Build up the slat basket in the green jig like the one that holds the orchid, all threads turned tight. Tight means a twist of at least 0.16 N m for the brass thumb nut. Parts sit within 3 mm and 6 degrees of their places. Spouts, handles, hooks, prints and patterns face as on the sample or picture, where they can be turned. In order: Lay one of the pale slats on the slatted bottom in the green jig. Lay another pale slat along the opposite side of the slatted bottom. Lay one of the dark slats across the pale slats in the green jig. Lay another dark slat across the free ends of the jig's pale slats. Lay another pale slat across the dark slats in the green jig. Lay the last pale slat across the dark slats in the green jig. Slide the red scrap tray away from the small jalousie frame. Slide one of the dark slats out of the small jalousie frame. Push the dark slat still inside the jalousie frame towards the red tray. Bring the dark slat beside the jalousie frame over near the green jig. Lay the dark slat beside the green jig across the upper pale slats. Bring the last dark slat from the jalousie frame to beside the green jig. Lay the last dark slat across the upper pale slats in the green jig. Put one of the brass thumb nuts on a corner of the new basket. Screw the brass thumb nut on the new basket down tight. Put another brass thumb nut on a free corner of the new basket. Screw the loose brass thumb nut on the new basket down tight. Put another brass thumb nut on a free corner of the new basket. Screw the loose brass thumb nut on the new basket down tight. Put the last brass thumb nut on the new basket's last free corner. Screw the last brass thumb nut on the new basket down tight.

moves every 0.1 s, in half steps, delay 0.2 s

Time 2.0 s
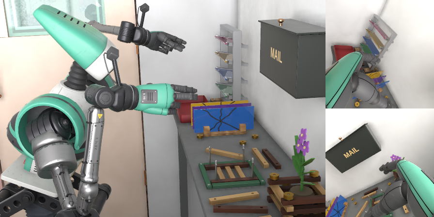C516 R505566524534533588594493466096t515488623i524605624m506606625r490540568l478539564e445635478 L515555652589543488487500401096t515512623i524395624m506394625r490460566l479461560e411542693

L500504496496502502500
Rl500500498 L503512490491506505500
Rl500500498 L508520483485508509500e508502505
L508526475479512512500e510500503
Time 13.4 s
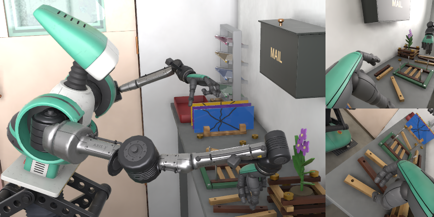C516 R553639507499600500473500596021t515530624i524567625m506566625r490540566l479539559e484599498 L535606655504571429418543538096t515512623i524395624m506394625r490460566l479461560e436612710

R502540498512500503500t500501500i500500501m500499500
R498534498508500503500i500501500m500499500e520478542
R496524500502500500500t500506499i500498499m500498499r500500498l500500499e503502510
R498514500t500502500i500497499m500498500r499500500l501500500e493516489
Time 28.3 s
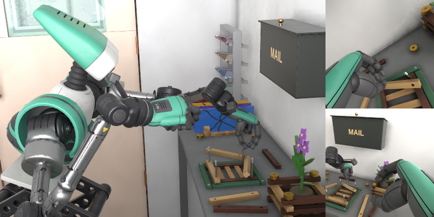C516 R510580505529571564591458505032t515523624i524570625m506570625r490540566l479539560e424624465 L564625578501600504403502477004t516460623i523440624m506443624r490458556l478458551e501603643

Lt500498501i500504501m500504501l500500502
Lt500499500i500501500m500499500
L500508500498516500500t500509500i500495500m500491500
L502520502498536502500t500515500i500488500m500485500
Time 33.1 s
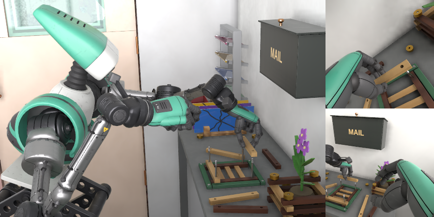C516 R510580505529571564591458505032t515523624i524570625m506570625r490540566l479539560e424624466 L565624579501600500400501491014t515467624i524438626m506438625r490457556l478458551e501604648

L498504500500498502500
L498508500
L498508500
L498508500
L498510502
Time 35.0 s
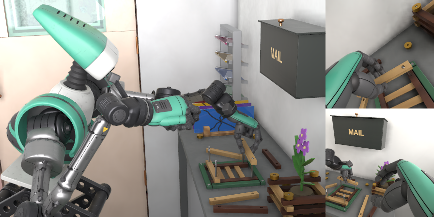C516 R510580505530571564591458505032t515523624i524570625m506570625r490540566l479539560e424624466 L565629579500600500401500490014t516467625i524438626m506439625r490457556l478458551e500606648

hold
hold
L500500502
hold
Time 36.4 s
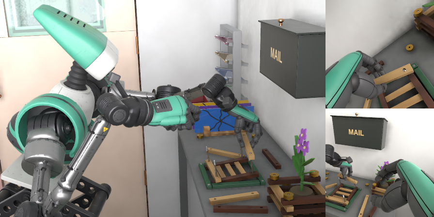C516 R510580505529571564591458505032t515523624i524570625m506570625r490540566l479539560e424624466 L565623579500600500401500490014t514468625i524439625m506437625r490457556l478458551e501604647

L498500498500502502500
L500504496500504504500
L500504496499506506500
L500504496499506506500
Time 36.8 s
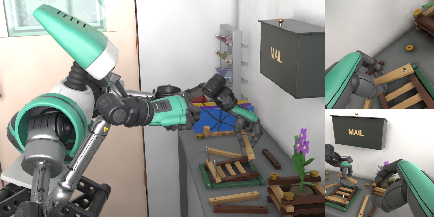C516 R510580505529571564591458505032t515523624i524570625m506570625r490540566l479539560e424624466 L565624579499600500400499491014t514468625i524439625m506438625r490457556l478458551e501604647

hold
hold
hold
hold
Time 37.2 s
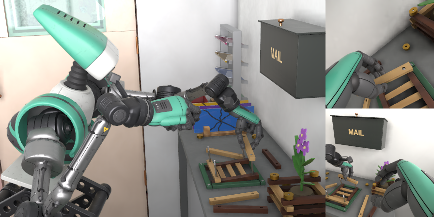C516 R510580505529571564591458505032t515523624i524570625m506570625r490540566l479539560e424624466 L565625578496600500400496494014t515468625i524439626m506438625r490457556l478458551e501604646

L498500500
L496502502500500502500t502491498
L496502502
L498500502500500504500
L498500502
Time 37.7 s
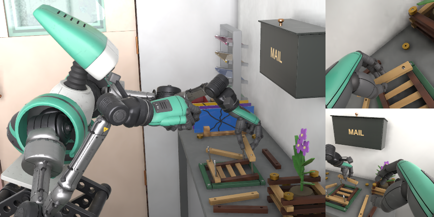C516 R510580505529571564591458505032t515523624i524570625m506570625r490540566l479539560e424624466 L564625578495600500400495494014t516467625i524438626m506438625r490457556l478458551e501604647

hold
hold
hold
L500500500
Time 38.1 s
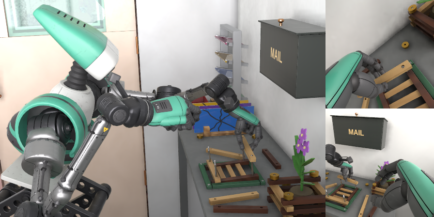C516 R510580505529571564591458505032t515523624i524570625m506570625r490540566l479539560e424624466 L564625579494600500400494494014t516467625i524438626m506438625r490457556l478458551e501604647

L500502500t500493497i499506498
L502504500
hold
L500502502
hold
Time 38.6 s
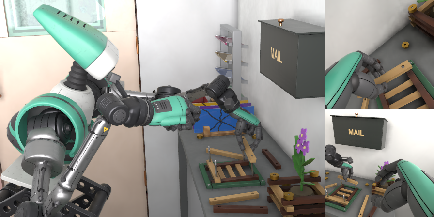C516 R510580505529571564591458505032t515523624i524570625m506570625r490540566l479539560e424624466 L565626579494600500400494494014t516467624i524438625m506438625r490457556l478458551e501604646

hold
hold
L500500500500500498500
L500504500501500494500
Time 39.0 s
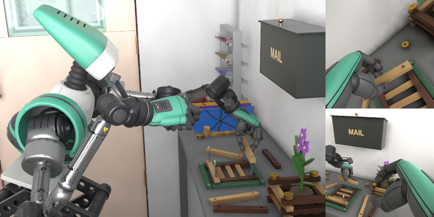C516 R510580505529571564591458505032t515523624i524570625m506570625r490540566l479539560e424624466 L564627579494600500400494494014t516467624i524438625m506438625r490457556l478458551e501605647

L502506500501500494500
L502506500501500494500
hold
hold
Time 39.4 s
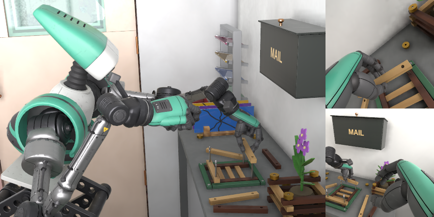C516 R510580505529571564591458505032t515523624i524570625m506570625r490540566l479539560e424624466 L565628579498600501400498494014t515467624i524438625m506438625r490457556l478458551e501606647

hold
L498498500
L498498500500498500500
L498500502498496500500t499492498
L498502502494498499500
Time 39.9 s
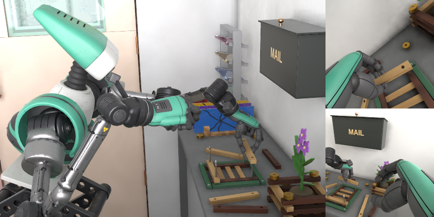C516 R510580505529571564591458505032t515523624i524570625m506570625r490540566l479539560e424624466 L565628579498600501400498493014t515467624i524438625m506438625r490457556l478458551e501606647

L500504502492500499500
L500502502492500499500
L498504502492500499500
L498504502492500499500
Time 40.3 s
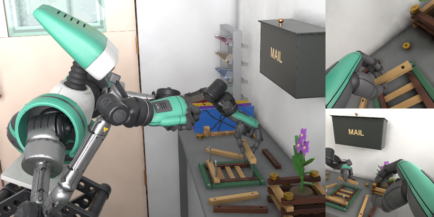C516 R510580505529571564591458505032t515523624i524570625m506570625r490540566l479539560e424624466 L565629579499600497400498492014t515467624i524438625m506438625r490457556l478458551e500607649

hold
hold
hold
L500516500
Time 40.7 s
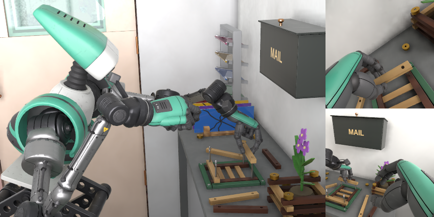C516 R510580505529571564591458505032t515523624i524570625m506570625r490540566l479539560e424624466 L565629579499600492400498492014t515467624i524438625m506438625r490457556l478458551e499609651

L500536500
L500552500
L500556500e493518509
L498546500
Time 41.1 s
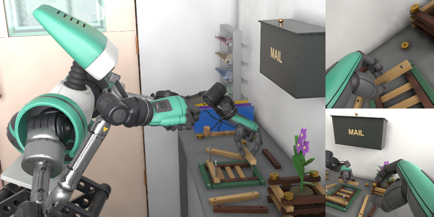C516 R510580505529571564591458505032t515523624i524570625m506570625r490540566l479539560e424624466 L565634579499600492400498492014t515467624i524439625m506438625r490457556l478458551e499612651

L498532502
L498520500t501492498
L500510500t501494499i499503499m500502499
Lt500498500i500501500m500501500
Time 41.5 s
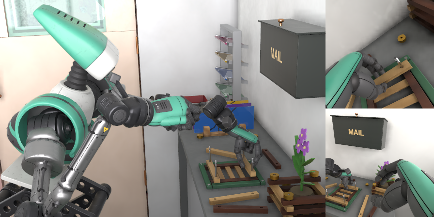C516 R510580505529571564591458505032t515523624i524570625m506570625r490540566l479539560e424624466 L565643579499600492400498492014t515467624i524438625m506438625r490457556l478458551e497614653

Lt500501500i500499500m500499500
L500496500i500499500m500498500
Lt500502500i500498500m500498500
L500496500t500502500i500497500m500497500
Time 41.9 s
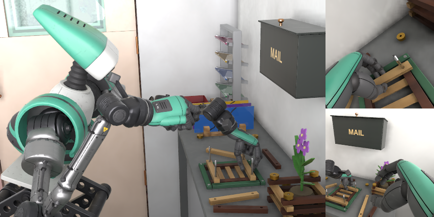C516 R510580505529571564591458505032t515523624i524570625m506570625r490540566l479539560e424624466 L565644579499600492400498492017t515469624i524437625m506437625r490457556l478458551e497615652

Lt500506500i500494500m500494500r500501501l500501501
Lt500507500i500494500r500501502l500500503
Lr500502506l500501504
Lr500501504l501502506
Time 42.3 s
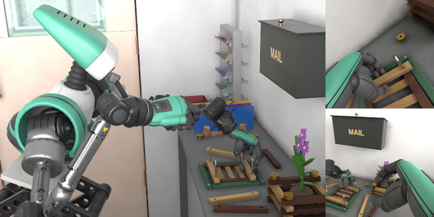C516 R510580505529571564591458505032t515523624i524570625m506570625r490540566l479539560e424624466 L565644579499600492400498492027t515474624i524432625m506431625r490458557l478459552e498614652

L500492502r500503504
L503474506r500502503l500500502
L516462520502500500500r500501503l500500502
L534466541504500500500r500500502
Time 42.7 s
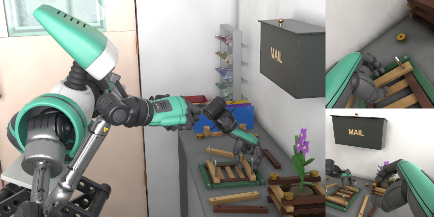C516 R510580505529571564591458505032t515523624i524570625m506570625r490540566l479539560e424624466 L565641579499600492400498492031t515476624i524430626m506430625r490461562l478461558e498614652

L553478559506498499500l501501502
L564488570506498499500r500499501
L563496572506498499500r500499501
L560498568506498499500r500499501
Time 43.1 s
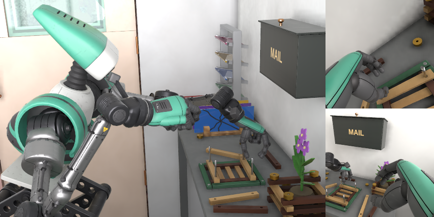C516 R510580505529571564591458505032t515523624i524570625m506570625r490540566l479539560e424624466 L575636591499600496400499491031t515476624i524430626m506430625r490461565l479461559e499610655

L551498557504498498500
L536498542504498498500r500500501
L522500524
L509500511
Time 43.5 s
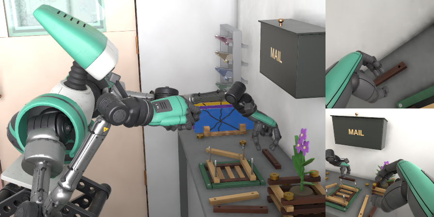C516 R510580505529571564591458505032t515523624i524570625m506570625r490540566l479539560e424624466 L586636603499600499401499490031t515476624i524430626m506430625r490460566l479461560e499607656

hold
hold
hold
L506512499e500496498
L512526499
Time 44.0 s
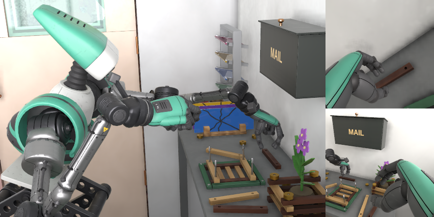C516 R510580505529571564591458505032t515523624i524570625m506570625r490540566l479539560e424624466 L587636605500600500401500490031t515476624i524430626m506430625r490460566l479461560e499607656

L514536501
L512544501t500497500i500503500m500502500
L508538501500498498500i500502500m500501500
L502526500t501492498i500504499m500503499r500499498l500500498
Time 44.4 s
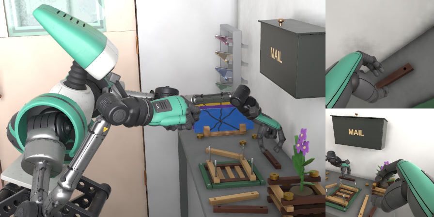C516 R510580505529571564591458505032t515523624i524570625m506570625r490540566l479539560e424624466 L590642605500600500401500490031t515476624i524430626m506430625r490460566l479461560e499608654

L500512500t500499500i500501500m501500500r499500500l500499500
Lt501496500i500503500m500502500r500500499
Lt500502501i500500501m500501501r500500501l500500501
Lt500498500i500501500m500501500
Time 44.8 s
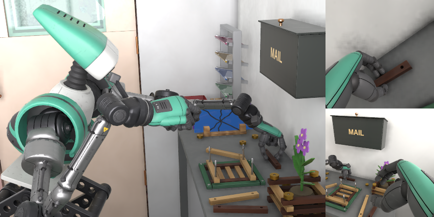C516 R510580505529571564591458505032t515523624i524570625m506570625r490540566l479539560e424624466 L591647605501600500401501489024t515472624i524433625m506432625r490460565l479461559e499610654

Lt500494498i500504499m500504499r500500498l500500498
Lt500496500i500506500m500504500r500500501l501500500
Lr500500501
Lt500504501i500499500m500503501l500500501
Lm500504500
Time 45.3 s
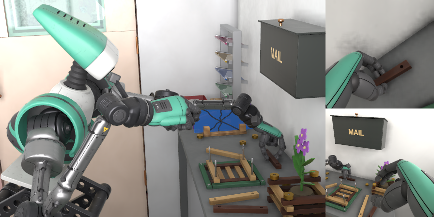C516 R510580505529571564591458505032t515523624i524570625m506570625r490540566l479539560e424624466 L591647605501600500401501489016t515468624i524438626m506436625r490460566l479461559e499610654

Lm500505500
Lm500505500
Lt500497500i500501500m500501500
Lt500492498i500503499m500501498r500500498l500500499
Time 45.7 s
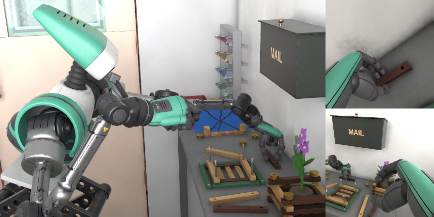C516 R510580505529571564591458505032t515523624i524570625m506570625r490540566l479539560e424624466 L591647605501600500401501489019t515472624i524436625m506441626r490460566l478461559e499610654

Lt501488497i499505499m500503498r500500497l501500497
Lt501488497i499505499m500505498
L500500500t500491498m499506498r500500497
Lm499507497r500500497l501500498
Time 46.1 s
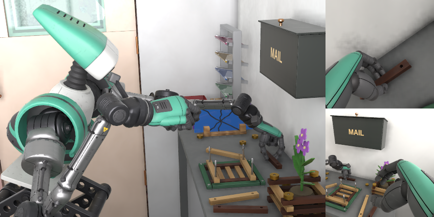C516 R510580505529571564591458505032t515523624i524570625m506570625r490540566l479539560e424624466 L591647605501600500401501489014t516468624i523438625m507440625r490460564l479461557e499610654

Li500504499l500500498
Lr500500497l500500498
Lt500490497r500500497l500500498
hold
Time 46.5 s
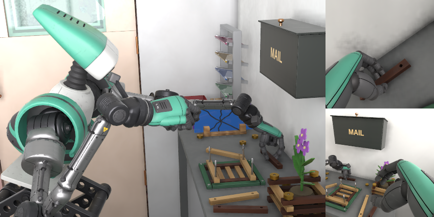C516 R510580505529571564591458505032t515523624i524570625m506570625r490540566l479539560e424624466 L591647605501600500401501489014t515469624i524439625m506440625r491460561l479460555e499610654

Lr500499497l500499498
L498496500
L496480500t500492498i499503499m500505498l500499498
L492460499500504502500r499499499
